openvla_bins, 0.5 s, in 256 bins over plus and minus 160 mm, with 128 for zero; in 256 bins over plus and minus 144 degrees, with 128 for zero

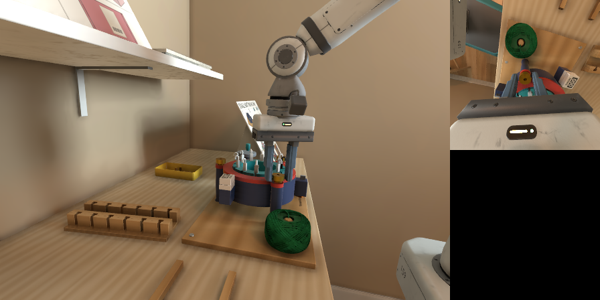R 110 51 491, -3 97 22, -100 -1 -9, 31. Base. Camera 1060, 3 -98 -22

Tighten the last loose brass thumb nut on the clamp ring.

128 129 127 129 73 115 72 128 128 128
